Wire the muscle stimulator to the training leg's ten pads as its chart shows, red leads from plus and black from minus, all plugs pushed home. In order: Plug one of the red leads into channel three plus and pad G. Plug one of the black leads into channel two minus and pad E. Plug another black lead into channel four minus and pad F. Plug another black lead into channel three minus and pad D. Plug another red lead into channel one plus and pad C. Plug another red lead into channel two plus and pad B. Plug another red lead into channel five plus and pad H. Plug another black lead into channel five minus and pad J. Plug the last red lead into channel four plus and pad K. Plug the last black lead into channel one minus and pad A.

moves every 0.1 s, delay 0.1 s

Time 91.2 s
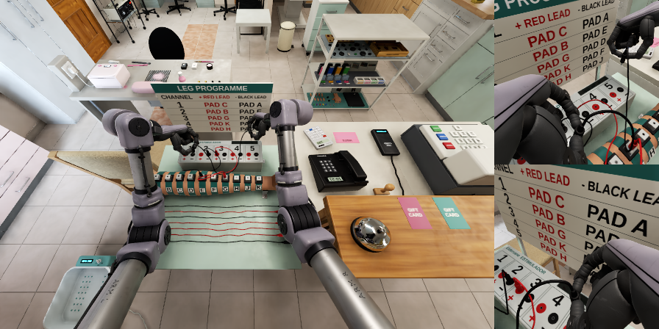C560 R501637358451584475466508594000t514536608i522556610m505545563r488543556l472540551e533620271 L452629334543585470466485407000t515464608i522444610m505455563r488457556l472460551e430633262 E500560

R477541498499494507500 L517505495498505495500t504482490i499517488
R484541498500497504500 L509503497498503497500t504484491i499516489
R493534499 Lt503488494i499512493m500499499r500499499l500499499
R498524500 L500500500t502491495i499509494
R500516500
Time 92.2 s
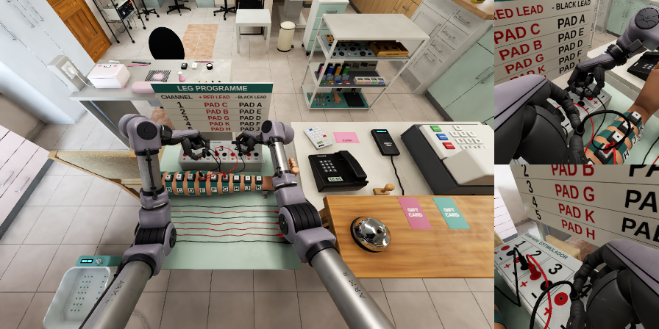C560 R491660357444577468456505590000t514536608i522556610m505545562r488543555l472541551e534620271 L460631331548580463457484411001t515465608i522444610m505454562r488456555l472459550e433635261 E500560

hold
R500500501498500497500
R499501501496500495500
R499503501497500496500
R499505500498500497500
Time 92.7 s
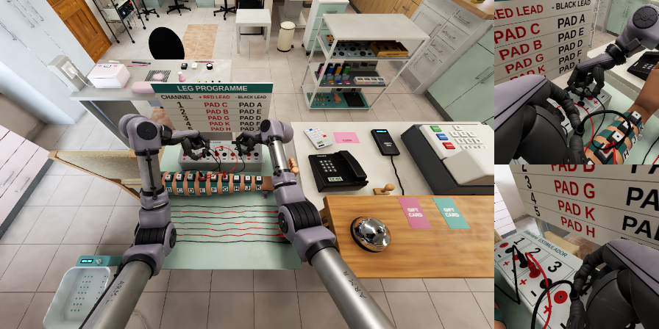C560 R491661357447578466456509589000t514535608i522556610m505546562r488543555l472541551e534618272 L460631331548580463457484411001t515465608i522444610m505454562r488456555l472459550e433635261 E500560

R500506500 L500500500
R499504501
R500504500
R500503500
R500503500
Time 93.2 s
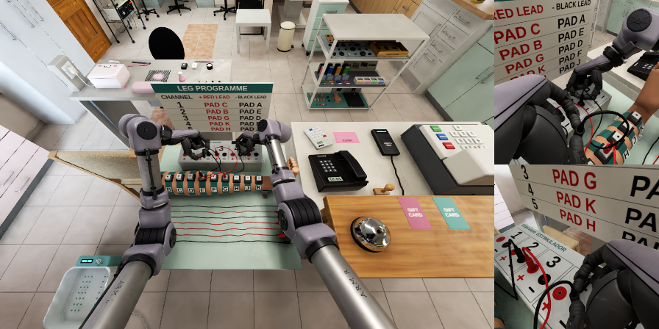C560 R491663357449578465456512589000t514535608i522556610m505546562r488543555l472541551e533616273 L460631331548580463457484411001t515465608i522444610m505454562r488456555l472459550e433635261 E500560

hold
Rt503511495i499489493m500499501l500499500
Rt503513494i499487492
Rt504516492i499485489
R500502499t504518491i499483488
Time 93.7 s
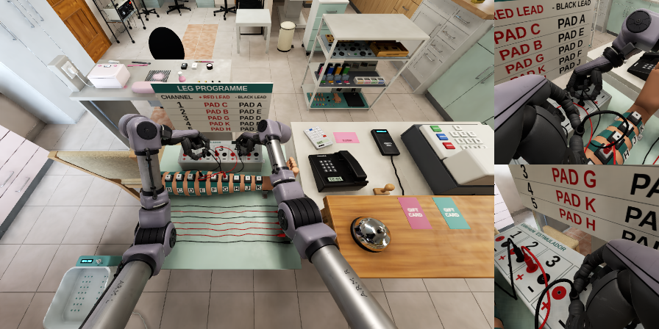C560 R491664357449579465456511589000t515535608i522556610m505545563r488543555l472540551e533616273 L460631331548580463457484411001t515465608i522444610m505454562r488456555l472459550e433635261 E500560

R500504498t504519489i499481486 Lt503490496r500501501l500501501
R500506497t504520488
R500507497
R500508497
R501508497
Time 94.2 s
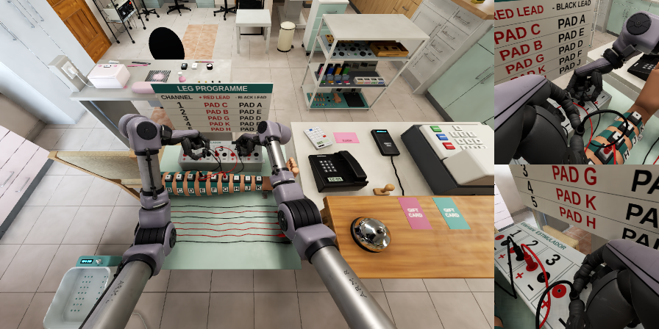C560 R490665357449579465456511589000t515535608i522556610m505545563r488543555l472540551e533617272 L460631331547580463457484411001t515465608i522444610m505454562r488457556l472460551e433635261 E500560

R501509497
R501511497
R501512496
R500512495
hold
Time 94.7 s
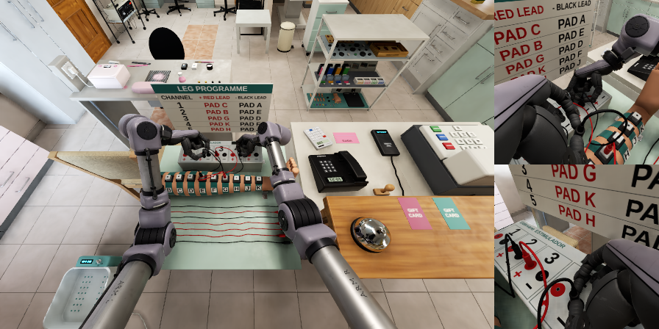C560 R491666357449579466456511589000t516535608i522556609m505545563r488543555l472540551e534617272 L460631331548580463457484411001t515465608i522444610m505454562r488457556l472460551e433635261 E500560

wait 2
Rt504519490
R500505496t502510496i499490495
Rt500499500i500499500 L501501501
R500504497i500501500 L503507507500500497500
R500503497 L505514513501500494500
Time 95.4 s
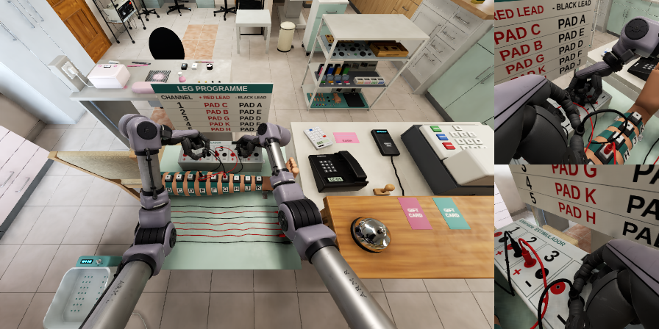C560 R491667357449579466457511589000t515535608i522556610m505545563r488543555l472540551e533617272 L460631332547580463457484411001t515465608i522444610m505454562r488457556l472460551e433635261 E500560

R500500498499499500500t500498500i500501500 L507521510501500492500t503489495i499510494
R500498499t500498500i500501500 L509526501501499491500
R500493499t500495500i500505499m500500501r500499501l500500501 L507526482500499494500t503487494i499512493
R500487499t500497500i500505499m500499505r500499505l500499504 L503522468t503485492i499514491
R501478499500501500500i500504499m500498507r500497506l500499504 L501522470t503490495i499510494r500499499l500499499
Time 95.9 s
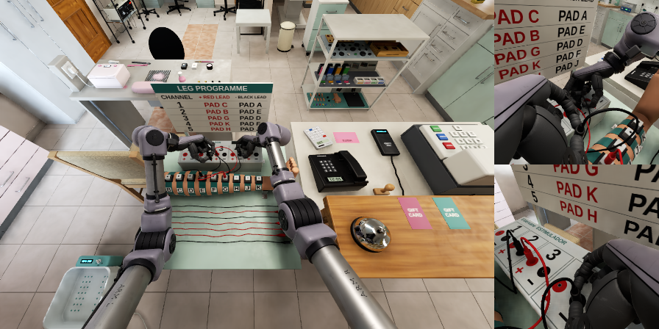C560 R491667356449578464456512589006t515532608i522560610m505545563r488543555l472540551e533617273 L464641333557574464455490411001t515465608i522444610m505454562r488457556l472460551e432639256 E500560

R504471498500502500500i500501500m500499507r500498507l500499505 L501523482t503488494i499511493
R513464495499507499500m500500506r500499505l500499504 L500518492t503489495
R524458489499512499500r500500504l500499504 L500513496t502490495i499509494
R533459484498516499500m500500503l500499503 L500507498
R535462483498517499500r500500502
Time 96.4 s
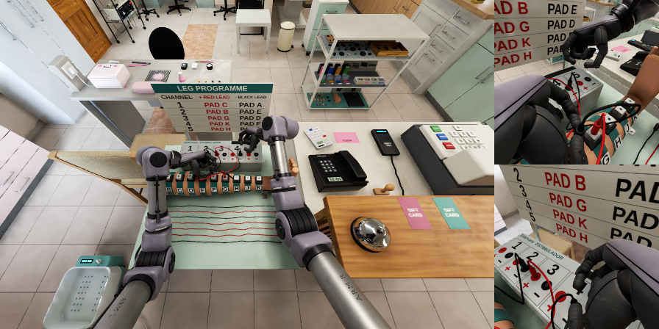C560 R496650354447579469465513593008t515530608i522564609m505543573r489540564l473538558e532624267 L464651323557574464456491411001t515465608i522444610m505454562r488456555l472459550e431646245 E500560

R533467484498516498500m500500501
R528472486497513498500
R522478490498510499500
R515484494499507500500
R508492496
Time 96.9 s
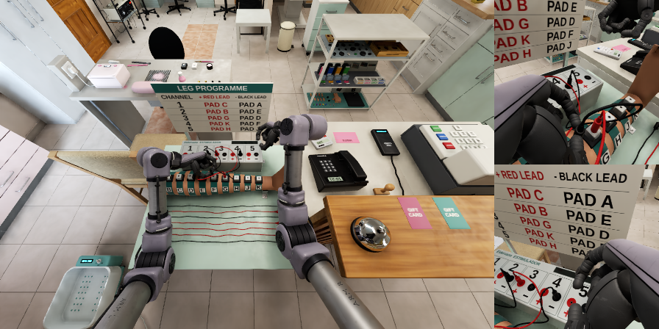C560 R511633347442579482491516598008t515530608i522564609m505543574r489540566l473538559e533631261 L464652323557573464456491411001t515465608i522444610m505454562r488456555l472459550e432646245 E500560

R503498499499501500500
R500500500
hold
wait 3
R500501500
hold
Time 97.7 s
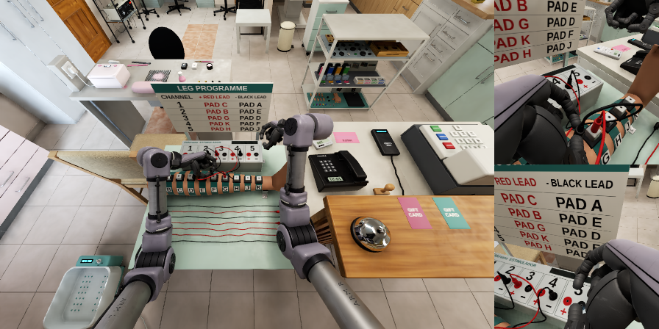C560 R513631346441579483495517598008t515530608i522564609m505543574r489540566l473538559e534632261 L464652323557574464456490411001t515465608i522444610m505454562r488456555l472459550e432646245 E500560

hold
hold
L499501500499500499500
L499503500498500499500
L500504501
L500505501499501500500
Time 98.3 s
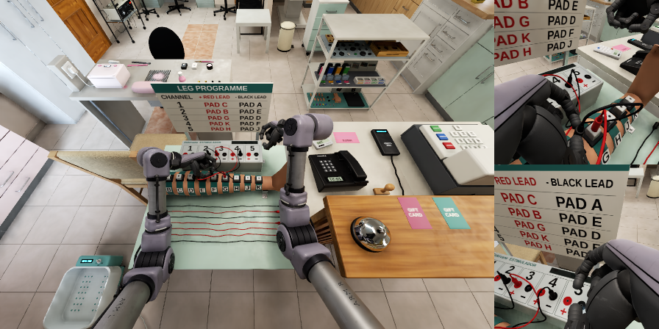C560 R513632346441579483495517598008t515530608i522564609m505543574r489540566l473538559e534632261 L464652323558572462456489411001t515465608i522444610m505454562r488456555l472459550e431646245 E500560

L500505500
L500505500
L500505500
L500504500
hold
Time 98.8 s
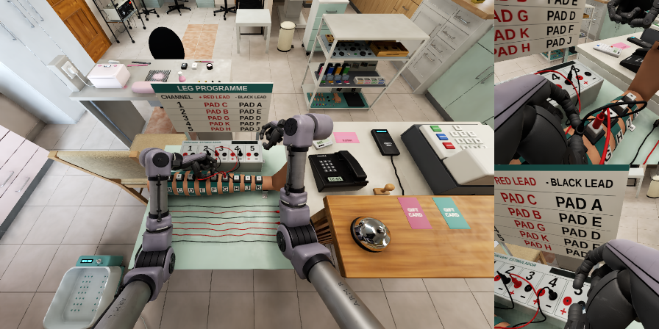C560 R513632346441579483495517598008t515530608i522564609m505543574r489540566l473538559e534632261 L464655323558572462455489412001t515465608i522444610m505454562r488456555l472459550e431646245 E500560

Lt503489495i499510494r500501501l500501501
Lt503487494i499512493
Lt504485492i499514491
Lt504482490i499517489
L500503499t504481489i498518488
L501504499t504480488i498519487
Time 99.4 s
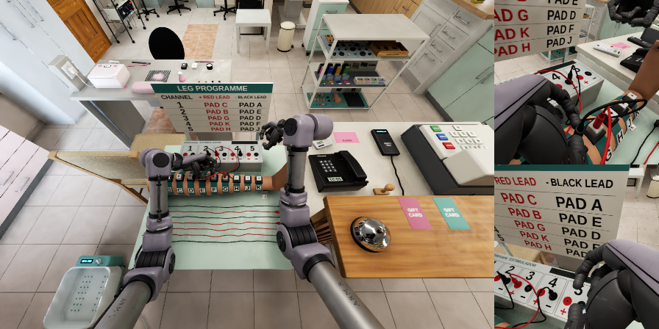C560 R513632346441579483495517598008t515530608i522564609m505543574r489540566l473538559e534632261 L464655324558572462455489411000t515465608i522444610m505454562r488457556l472460551e431646245 E500560

L501505498
L500506498t503480488
L500506498
L500507498
R500500499 L501508497
